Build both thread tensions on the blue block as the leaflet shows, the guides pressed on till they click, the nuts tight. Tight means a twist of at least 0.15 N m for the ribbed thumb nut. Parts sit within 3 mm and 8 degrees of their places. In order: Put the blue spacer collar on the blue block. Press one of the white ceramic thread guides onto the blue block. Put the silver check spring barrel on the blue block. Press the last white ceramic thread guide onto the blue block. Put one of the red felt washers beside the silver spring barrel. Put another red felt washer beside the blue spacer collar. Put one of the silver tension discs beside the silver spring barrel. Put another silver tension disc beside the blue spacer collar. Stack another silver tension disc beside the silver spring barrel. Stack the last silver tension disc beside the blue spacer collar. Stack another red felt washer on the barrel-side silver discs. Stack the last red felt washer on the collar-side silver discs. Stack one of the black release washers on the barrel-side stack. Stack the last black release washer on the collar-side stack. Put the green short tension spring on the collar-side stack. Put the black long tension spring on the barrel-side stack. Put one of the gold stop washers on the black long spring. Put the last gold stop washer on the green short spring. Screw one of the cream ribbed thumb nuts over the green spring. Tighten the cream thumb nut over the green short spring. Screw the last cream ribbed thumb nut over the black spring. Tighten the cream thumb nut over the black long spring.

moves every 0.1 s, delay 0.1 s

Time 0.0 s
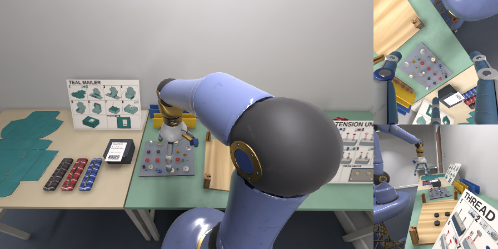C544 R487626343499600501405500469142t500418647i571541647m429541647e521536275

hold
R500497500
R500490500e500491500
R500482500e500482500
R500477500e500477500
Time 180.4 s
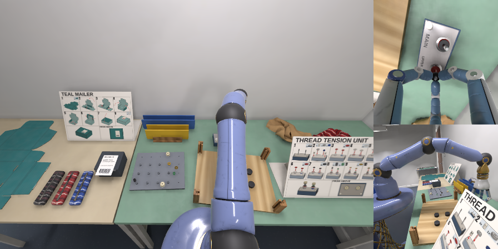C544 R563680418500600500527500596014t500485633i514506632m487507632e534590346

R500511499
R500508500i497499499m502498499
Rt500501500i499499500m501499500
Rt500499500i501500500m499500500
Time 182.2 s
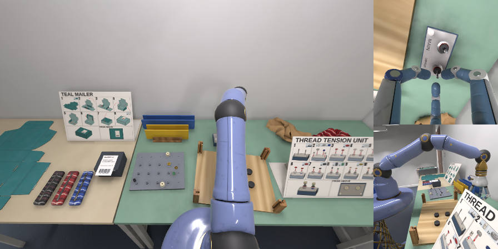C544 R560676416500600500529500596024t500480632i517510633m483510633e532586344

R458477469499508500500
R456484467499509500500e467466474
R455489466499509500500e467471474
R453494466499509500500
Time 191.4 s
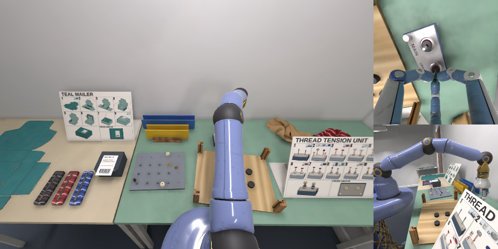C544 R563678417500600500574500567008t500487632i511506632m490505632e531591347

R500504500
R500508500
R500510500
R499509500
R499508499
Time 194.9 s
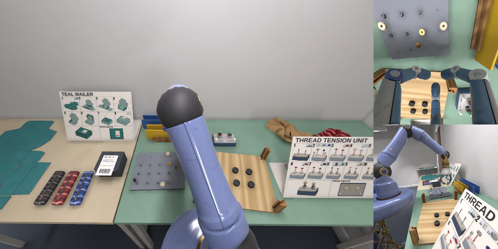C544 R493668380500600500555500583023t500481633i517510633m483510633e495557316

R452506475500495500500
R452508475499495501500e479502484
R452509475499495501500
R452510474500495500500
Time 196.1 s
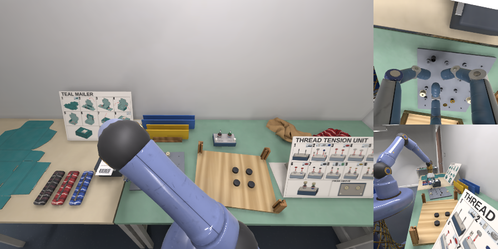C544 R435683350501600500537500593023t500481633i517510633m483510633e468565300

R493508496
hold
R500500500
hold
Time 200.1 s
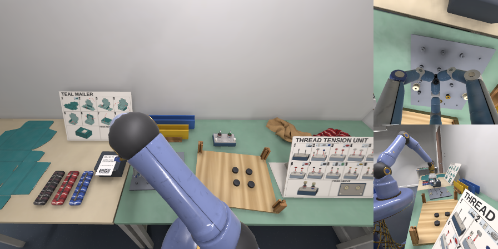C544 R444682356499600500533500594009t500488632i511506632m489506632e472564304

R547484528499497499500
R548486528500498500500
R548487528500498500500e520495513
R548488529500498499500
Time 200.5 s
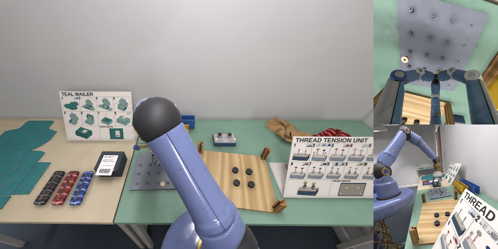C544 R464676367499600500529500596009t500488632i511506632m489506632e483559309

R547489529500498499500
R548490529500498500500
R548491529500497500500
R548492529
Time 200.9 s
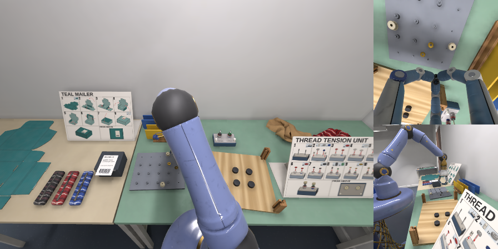C544 R486670381500600500526500597009t500488632i511506632m489506632e492559316

R548493529500498500500
R549494529500498500500
R549494529500497500500
R549495529
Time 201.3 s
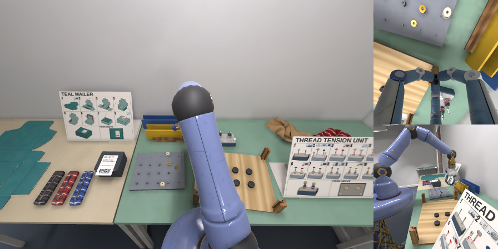C544 R507668393500600500522501597009t500488632i511506632m489506632e501561324

R549496529501498499500
R549497530501498499500
R548498530500497500500
R548500529500497500500
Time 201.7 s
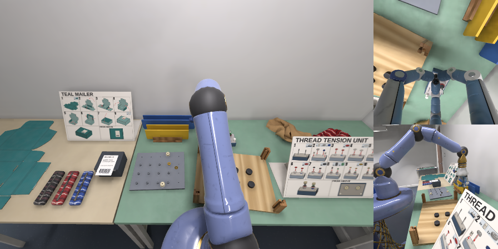C544 R528666406500600500519500598009t500488632i511506632m489506632e512567333

R546503528501498500500
R537506522501498500500
R527509516501498500500
R514510509501498500500
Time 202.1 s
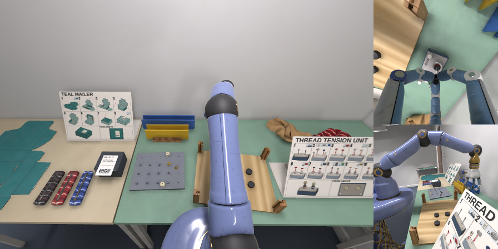C544 R545667416500600499516501599009t500488632i511506632m489506632e523579341

R505510503
R500506501
R500502500
hold
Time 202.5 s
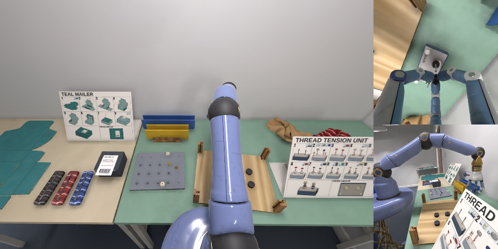C544 R548671418500600500514500599009t500488632i511506632m489506632e526583344

hold
R500500500500499500500
hold
hold
hold
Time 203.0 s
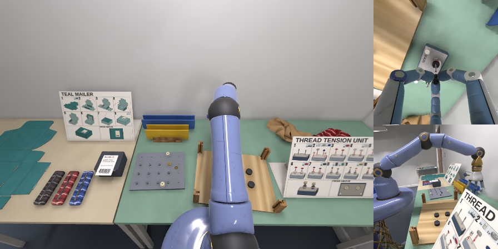C544 R548671418500600500513500599009t500488632i511506632m489506632e526583344

R498505499
R497510499
R499511499
R501508500
R502505501
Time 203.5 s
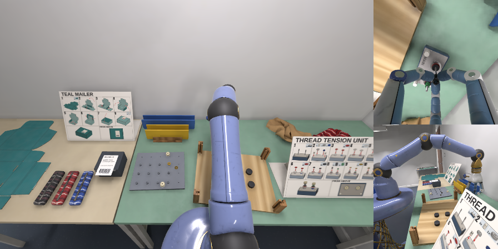C544 R547674417500600500513500599009t500488632i511506632m489506632e526584344

R502504501
R502503501
R501502500
R500501500
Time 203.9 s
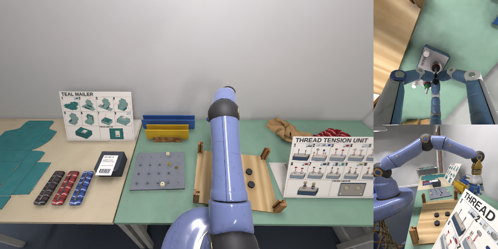C544 R548676418500600500513500599009t500488632i511506632m489506632e527585345

hold
hold
R500505500
R500510500
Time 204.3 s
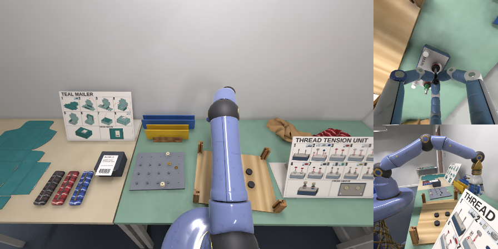C544 R548677418500600500513500599009t500488632i511506632m489506632e527585345

R500513499
R500512499
R500510500
R500507500t500501499i497498497m503498498
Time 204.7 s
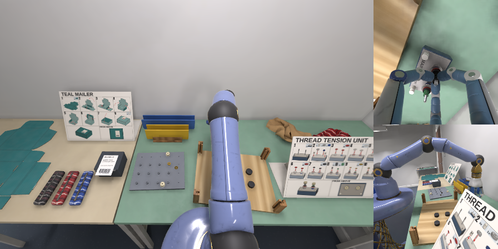C544 R548681417500600500513500599009t500488632i511506632m489506632e527587346

R500504500t500501500i499499499m501499499
Rt500499500i501500500m500501500
Rt500499500i501501500m499501500
Rt500498500i502501500m498501500
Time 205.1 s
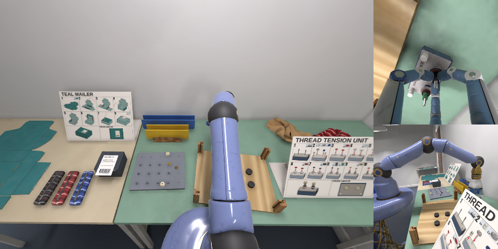C544 R548683418500600500513500599011t500487632i512506632m489506633e527589346

Rt500497500i502502500m498501500
Rm498501500
Rm498501500
hold
Rm499501500
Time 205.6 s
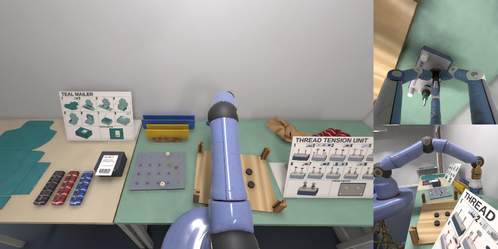C544 R548683418500600500513500599017t500484632i514508632m486508633e527589346

Rt500499500
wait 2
R500487500t500496500i504502500m497502500
R498474498e494486494
R492465487500502500500
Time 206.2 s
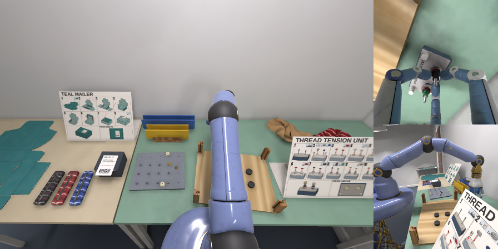C544 R548680417500600500513500599022t500481632i516509632m484509633e527588346

R484465474500505500500
R477470464500506500500
R470477460499506500500
R465486459499505500500
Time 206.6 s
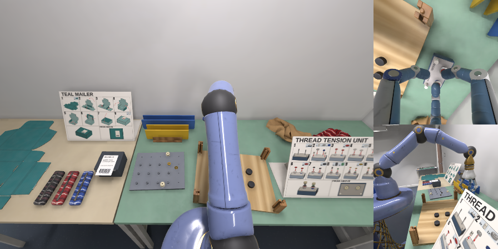C544 R542668409500600501519499598025t500479632i518510632m482510633e520572337

R463492460499505499500
R461498461499506500500
R458503463499506500500
R457509465499505500500
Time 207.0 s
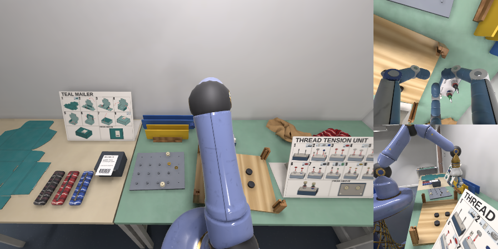C544 R524665390500600501528499596026t500479632i518510632m482510633e511559324

R457513467499505500500
R457517471499506500500
R457521474499506500500
R457525476499505500500
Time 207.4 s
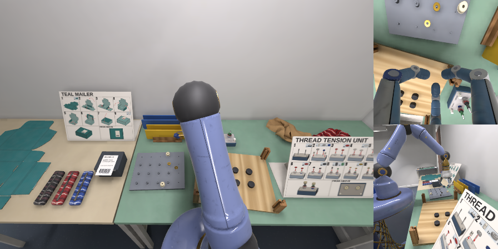C544 R506671377500600501535499594026t500479632i518510632m482510633e503554316

R457527479500505500500
R461528483500505500500
R467528487500505501500
R477524492500504501500
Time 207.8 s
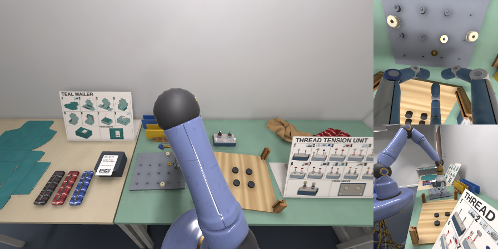C544 R491681370501600500542500591026t500479632i518510632m482510633e493558316

R485518495500504500500
R493509498
R497503499
R500500500501500501500
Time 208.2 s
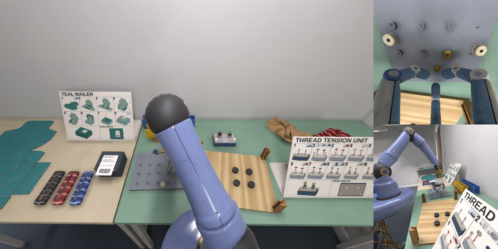C544 R483689367501600499546500589026t500479632i518510632m482510633e488562317

hold
hold
hold
R501509501
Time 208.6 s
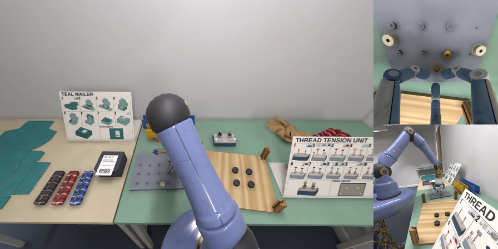C544 R483689367500600500546500589026t500479632i518510632m482510633e488562317

R501517503e494512510
R500518503
R500514501
R500510499
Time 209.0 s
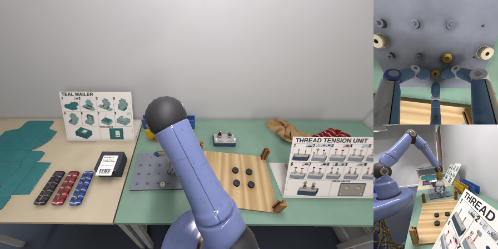C544 R483695368500600500546500589026t500479632i518510632m482510633e486566320

R500506500
R500503500
R501501500
hold
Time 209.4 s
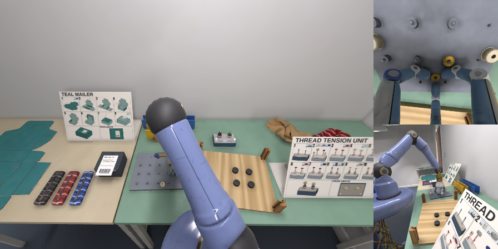C544 R483698368500600500546500589026t500479632i518510632m482510633e486568322

Rt500503500i498499500m502499500
Rt500505500i496498500m504498500
hold
Rt500504500i496498500m504498500
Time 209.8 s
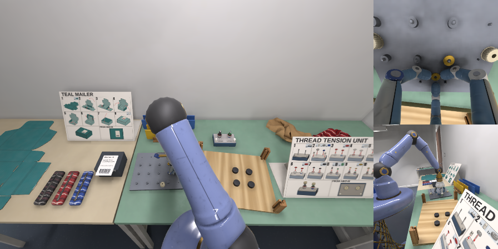C544 R483698368500600500546500589020t500483632i516509632m485509632e486568322

Rt500503500i496498500m504497500
Rt500503500i496498500m504497500
Rt500504500i496498500m504497500
Rt500500499i499500499m501499499
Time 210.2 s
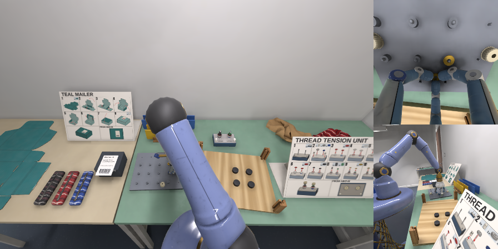C544 R483697368500600500546500589012t500486633i512507633m488507633e486568322

Rt500502498i496498497m504498497
Ri495497496m505497496
Ri496498497
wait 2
R500496500m504498497
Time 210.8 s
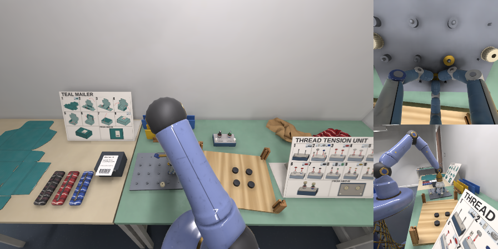C544 R483697368500600500546500589012t500486632i512507632m488506633e486568322

R500491500
R501484501
R504477504
R512469510500499500500
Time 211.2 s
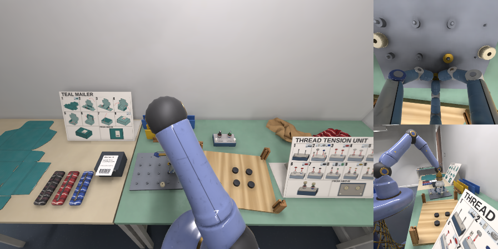C544 R484694368500600500546500589012t500486632i512507632m488506632e487566320

R521463517500498500500
R529461523499498500500
R534464527499498500500
R537468530
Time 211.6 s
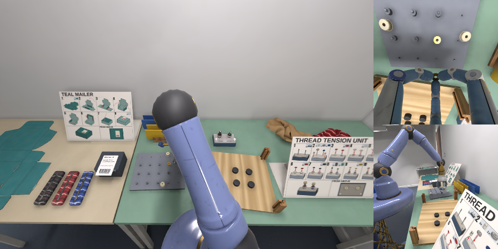C544 R492679374500600500544500590012t500486632i512507632m488506632e493559317

R540471531500498500500
R542475532500498499500
R542479533500498499500
R543484534500498500500
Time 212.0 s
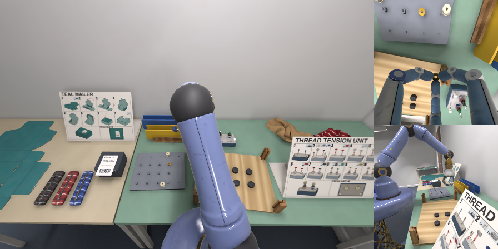C544 R508667387500600500542500591012t500486632i512507632m488506632e502558321

R544488535500498500500
R545494535500498500500
R545499536500498500500
R545505535501498500500
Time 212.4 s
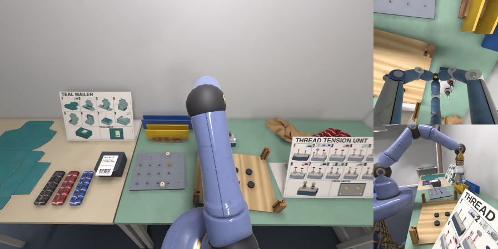C544 R527661402500600499539501592012t500486632i512507632m488506632e511565330

R543511534501498500500
R535515527501497500500
R525517519
R513515510501498500500
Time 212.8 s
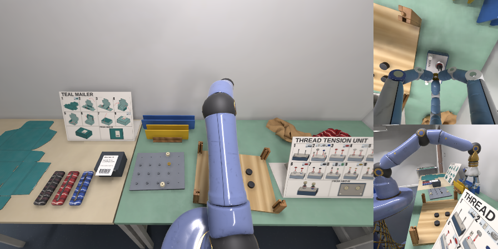C544 R544665415500600499536501593012t500486632i512507632m488506632e522578341

R504512504
R500507501
R499503500501500499500
hold
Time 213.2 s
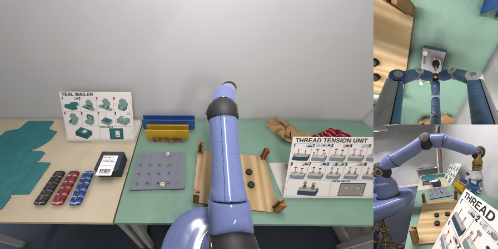C544 R548670418499600499534501594012t500486632i512507632m488506632e525583344

R500500500
hold
hold
hold
R499507499
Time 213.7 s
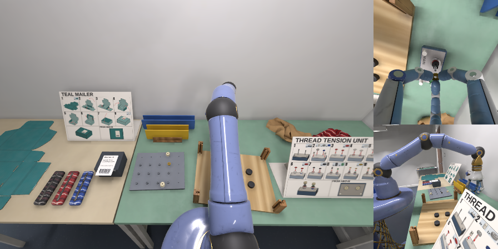C544 R548670418500600500534500594012t500486632i512507632m488506632e525583344

R498514499
R499514500
R501509500
R502505500
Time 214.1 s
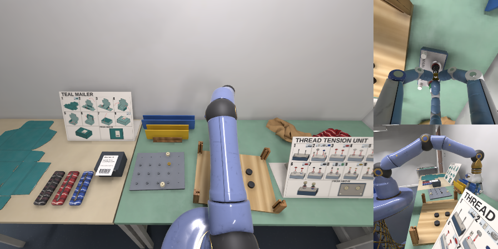C544 R547675418500600500534500594012t500486632i512507632m488506632e525585344

R502504500
R501503501
R501502500
hold
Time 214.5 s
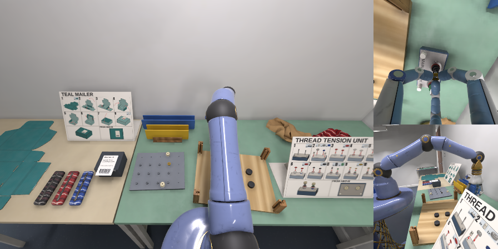C544 R548677418500600500534500594012t500486632i512507632m488506632e525586345

hold
R500500500
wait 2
R500503500
R500505500
R500506500e497505502
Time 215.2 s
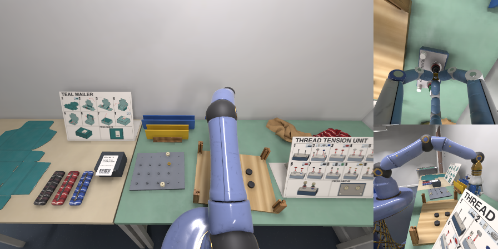C544 R548678418500600500534500594012t500486632i512507632m488506632e525586345

R500504500i497498498m503499498
R500502500t500501499i499499499m501500499
R500501500t500499500i501500500m499500500
Rt500498500i501501500m499501500
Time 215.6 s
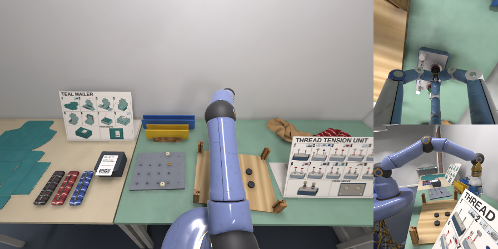C544 R548679418500600500534500594012t500486632i513507632m489506632e524587346

Rt500497500i502502500m498501500
Rt500495500i504503500m495503500
hold
hold
